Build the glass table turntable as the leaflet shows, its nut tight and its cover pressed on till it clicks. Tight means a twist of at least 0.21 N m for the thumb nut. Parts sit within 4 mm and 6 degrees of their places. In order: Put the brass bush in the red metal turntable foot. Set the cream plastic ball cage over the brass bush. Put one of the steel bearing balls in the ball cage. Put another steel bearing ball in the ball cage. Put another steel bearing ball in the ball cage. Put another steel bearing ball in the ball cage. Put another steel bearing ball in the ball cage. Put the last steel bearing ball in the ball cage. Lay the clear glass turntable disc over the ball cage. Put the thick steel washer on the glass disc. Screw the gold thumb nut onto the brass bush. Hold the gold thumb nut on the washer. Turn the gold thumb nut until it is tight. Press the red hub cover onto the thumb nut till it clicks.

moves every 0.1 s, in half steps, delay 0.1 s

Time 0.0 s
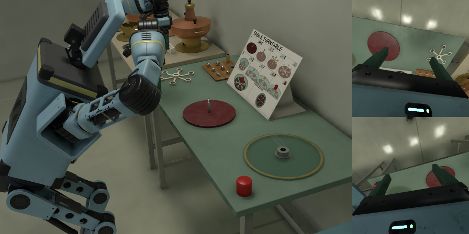C530 R469677603500600500473500596110e463647530 L476673702500600500472500596110e412645738

hold
R500498500
R500494500e513512507 L500502500
R500490500e520518509 Le500494503
R500486500e518512510 Le498492504
R500480500e515506510 Le498490504
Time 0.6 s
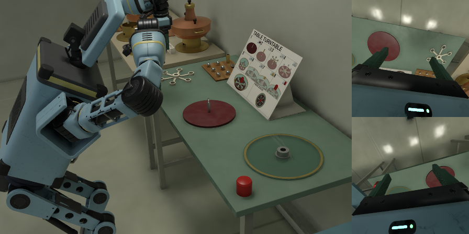C530 R469675603500600500473500596110e466649532 L476673702500600500472500596110e412643738

R500476500e512500510 L500502500e497486506
R500472500e511494512 Le497484506
R500468500e510490510 Le497482506
R500466500e507484510 Le497480506
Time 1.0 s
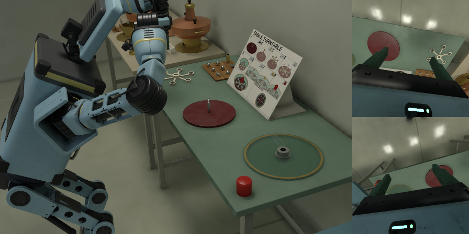C530 R469669603500600500473500596110e469648534 L476674702500600500472500596110e411640739

R500462500e503474506 Le497478506
R500460500e496464501 Le497476506
R499458501500500497500e494460500 L500502500e497476506
R497458500e494458500 Le497476506
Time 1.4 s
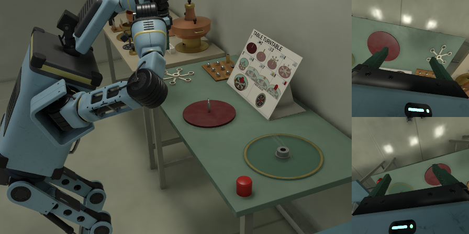C530 R469660603500600500473500596110e468641535 L476674702500600500472500596110e410635740

R499456499e493456498 Le496472504
R500454500e492456500 Le497472503
R500456500e493458501 Le497474503
R500458500e492456500 Le497472500
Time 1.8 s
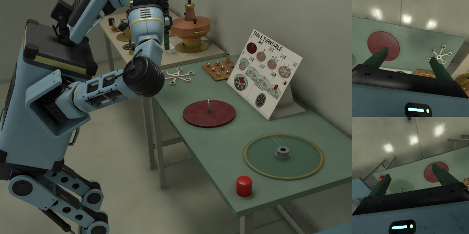C530 R469650603501600500473500596110e467631535 L476674702500600500472500596110e410629741

R500460500e490458498 Le496468498
R500462500e490460498 Le496468496
R500466500e490462498 Le496470496
R500470500e489464497 L500498500e497472494
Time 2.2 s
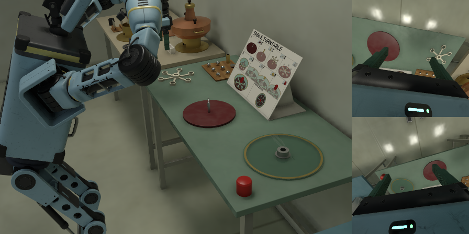C530 R469641603501600500473500596110e465622535 L476674702500600500472500596110e409622741

R501474501e490470498 Le497476494
R501480501e492478500 Le494480494
R500484500e494486500 L499502499
R500482500500500500500e493484498 L501490499
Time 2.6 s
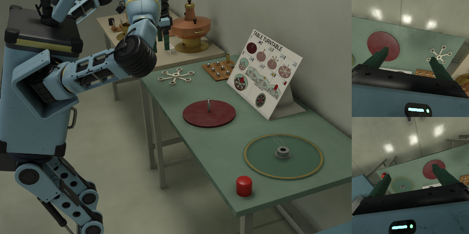C530 R469636603501600500473500596110e463616535 L476674702499600500472500596110e408617739

R503496500e497494500
hold
R500498500500500500500
hold
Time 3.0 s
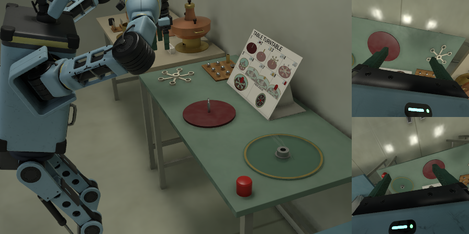C530 R469635603500600500473500596110e462616535 L476674702500600500472500596110e408617739

hold
hold
R500498500
B504502498
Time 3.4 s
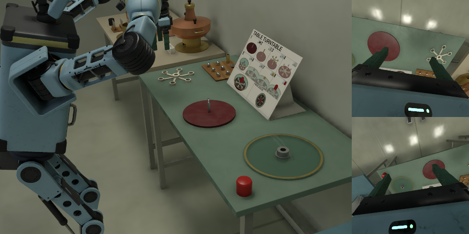C530 R469635603500600500473500596110e462616535 L476674702500600500472500596110e408617739

B513505495
B523508491
B533512488
B543516484
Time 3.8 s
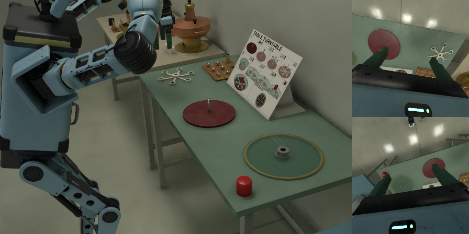C530 R474635605500600500475500597110e468616538 L483673704500600500474500597110e418617743

B550518481
B555519479
B559521477
B561522476
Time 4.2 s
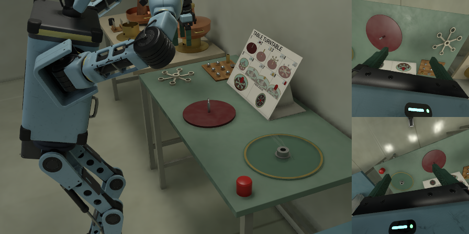C530 R493635613500600500481500598110e484616546 L508673710500600500480500598110e447616754

B562522476
B560521477
B557520478
B551518480
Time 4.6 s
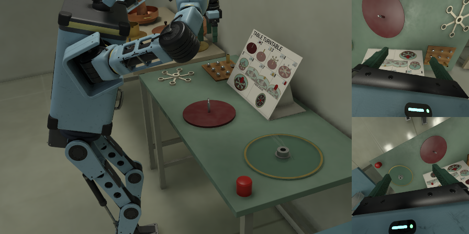C530 R517635620500600500488500599110e501616554 L538674716500600500487500599110e480616763

B544516483
B536513486
B527510490
B517506493
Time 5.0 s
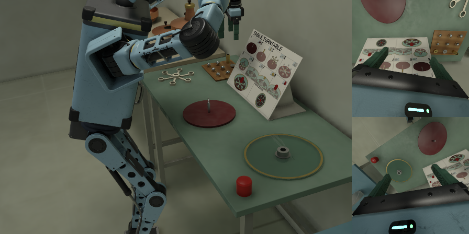C530 R533635623500600500493500600110e513615558 L559674718499600500492500600110e500616768

hold
hold
hold
hold
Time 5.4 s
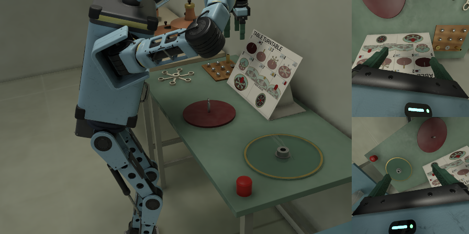C530 R534635623500600500494500600110e514615558 L561673718500600500492500600110e502616768

hold
hold
hold
hold
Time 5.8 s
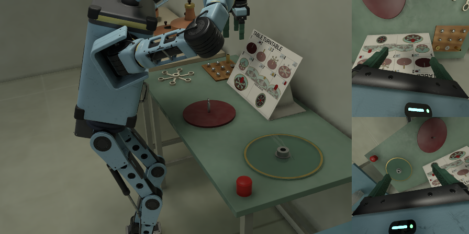C530 R535635623500600500494500600110e514616558 L561674718500600500492500600110e502616768

R499500482e486492483 L491512517500496500497
R504500460e474488467 L484526535500492500490
R506500442e462486451 L475540555500488500500
R505500427e449486441 L469548566500486500494
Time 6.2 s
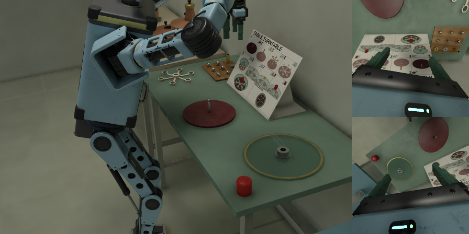C530 R535635617500600500494500600110e508613551 L559677723500600500488500599100e498619775

R505500415 L466556574500484500500
R508498412 L467554578499482499493
R508504415e435480449 L467560581500482500500e472522535
R507500424e433470456 L471556580500484500493e451532550
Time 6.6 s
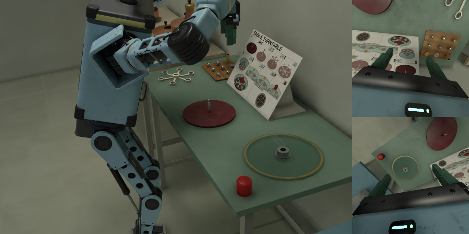C530 R536636599500600500494500600110e497613539 L552690740500600500476500597087e488624786

R504496438e458492471 L473552581499484499500
R502500459 L475556584500482500493
R502498482 L483554583500482500500
R503500494 L485558583500482500493
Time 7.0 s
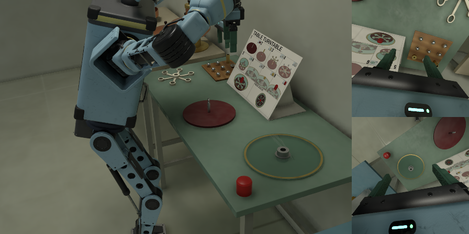C530 R537635587500600500494500600110e491613535 L546701758500600500463500593073e478632796

L488558586500484500500
L494556586500484500494
L501556585500482500500
R500500500 L509554585500482500493e499514501
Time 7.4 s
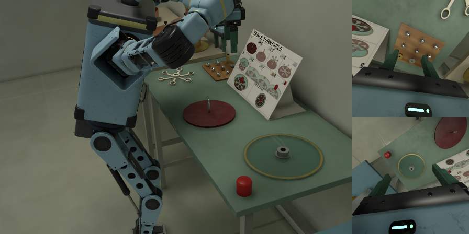C530 R537635587500600500494500600110e491613535 L544714777500600499452500588060e473638799

L519550587501482499500
L529544586501484499494
L539532582500484500500
L548514573500484500497
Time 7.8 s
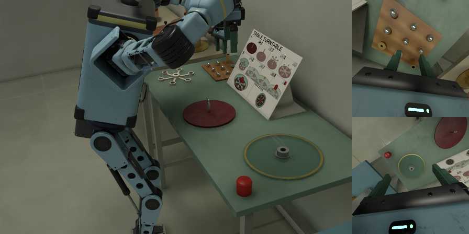C530 R537635587500600500494500600110e491613535 L549725796500600500441500580047e478642797

L543504553501488499500
L532500533501492499500
L518498516
hold
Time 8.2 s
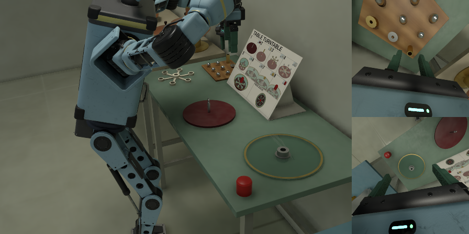C530 R537635587500600500494500600110e491613535 L557726807500600500434501575044e485645792

L501500501
hold
hold
hold
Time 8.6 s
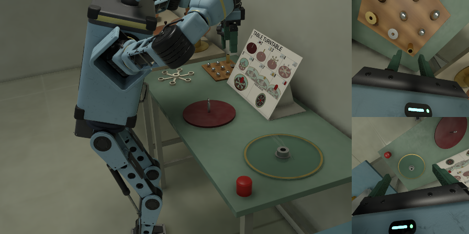C530 R537635587500600500494500600110e491613535 L557726807501600500434500575044e485645792

L501516501500500503500
L501532504
L501532501
L501522501
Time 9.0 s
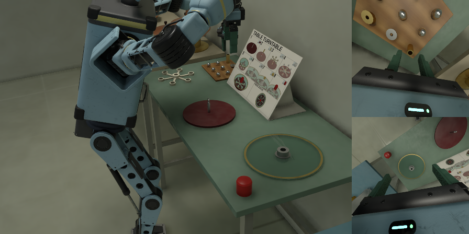C530 R537635587500600500494500600110e491613535 L557731807499600500434500575044e487648790

L500522500
L500530500
L500534500
L500532500
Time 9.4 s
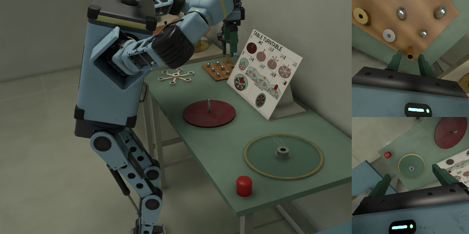C530 R537635587500600500494500600110e491613535 L557737807499600500434500575044e489652789

L500520500
L500508500
hold
L500500500500500500460
L500500500500500500460
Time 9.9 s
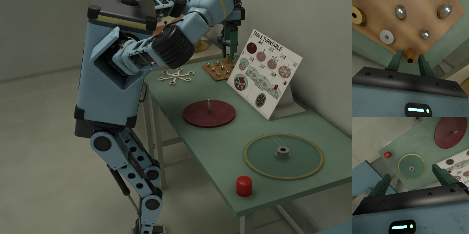C530 R537635587500600500494500600110e491613535 L557740807499600500434500575044e490653788

L500500500500500500460
L499500501500500500472
hold
hold
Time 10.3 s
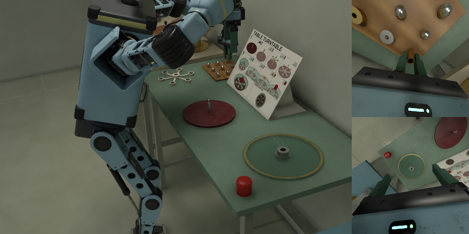C530 R537635587500600500494500600110e491613535 L557740808499600500434500575019e489653788

hold
hold
L500476500
L500448497
L497420489e480448519
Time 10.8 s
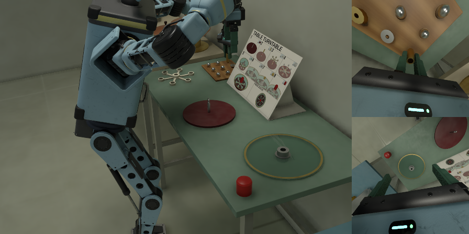C530 R537635587500600500494500600110e491613535 L557734807500600500434500575019e488650790

L492410474
L487416446
L481438422
L475464405
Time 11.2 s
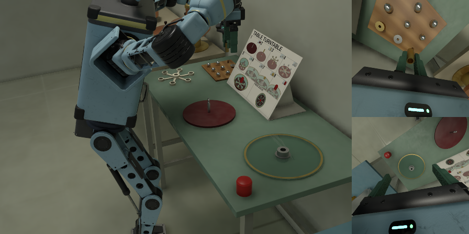C530 R537635587500600500494500600110e491612535 L555717797500600500434500575019e481639795

L474486395
L474496392e494486503
L474498392e503486497
L471500392e510488493
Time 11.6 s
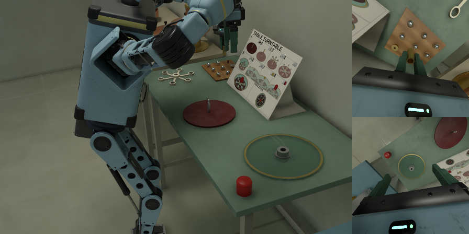C530 R537635587500600500494500600110e491613535 L549715773499600500434499575019e479636796

L474498392
L471502392
L473498390
L473500393
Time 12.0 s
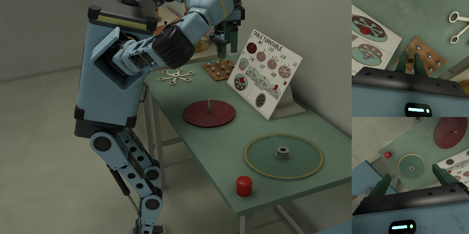C530 R537635587500600500494500600110e491613535 L543715749500600500434500575019e484634793

L473500393e543486467
L473498393
L473498393
L471500392
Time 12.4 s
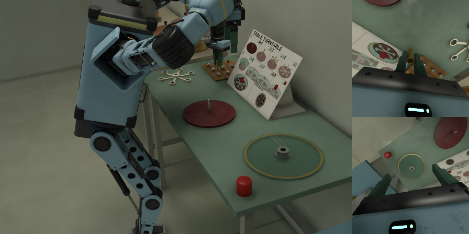C530 R537635587500600500494500600110e491613535 L537715726500600500434500575019e494632784

L474500392e555492439
L474500395e555488431
L473498393e554494426
L473500393e553502422
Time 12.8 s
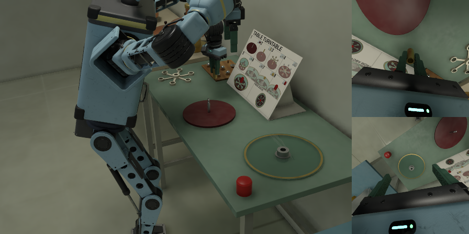C530 R537635587500600500494500600110e491613535 L531715702499600500434500575019e506631769

L476498393e549502418
L474498398e542502413
L475500405
L480500427
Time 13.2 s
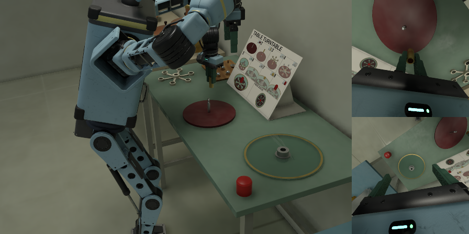C530 R537635587500600500494500600110e491612535 L525715679500600500434500575019e515631751

L488500456
L495498477
L497500491
L500500497
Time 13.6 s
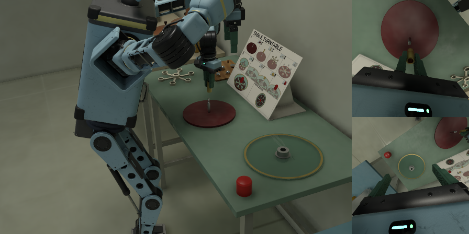C530 R537635587500600500494500600110e491613535 L523715673500600500434500575019e517632745

hold
L500500500
hold
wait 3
L495508489
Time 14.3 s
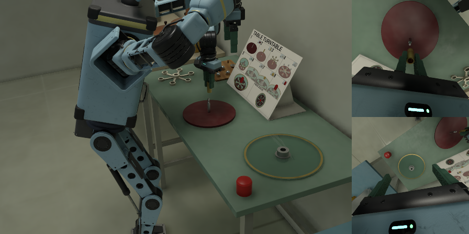C530 R537635587500600500494500600110e491613535 L523715673500600500434500575019e517632745

L491516481
L492524486
L497528494
L500534500
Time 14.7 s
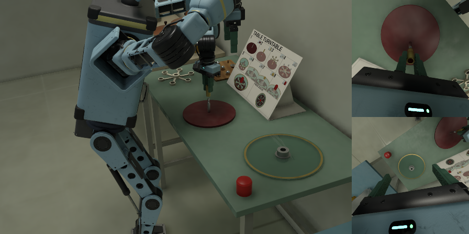C530 R537635587500600500494500600110e491613535 L522720670500600500434500575019e519635742

L501538501
L500540500
L499542499e505520487
L500546500
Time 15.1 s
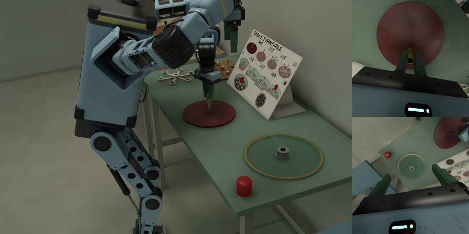C530 R537635587500600500494500600110e491613535 L522729670500600500434500575019e519640740

L500550500
L500544500
L500536500500500500523
L500518500
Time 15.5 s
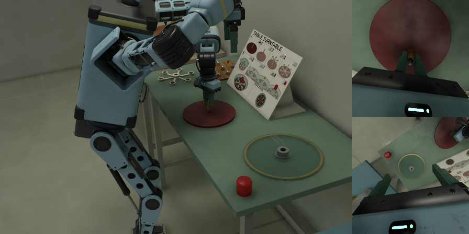C530 R537635587500600500494500600110e491613535 L522739670500600500434500575020e520646738

L500506500
hold
hold
hold
L500476500
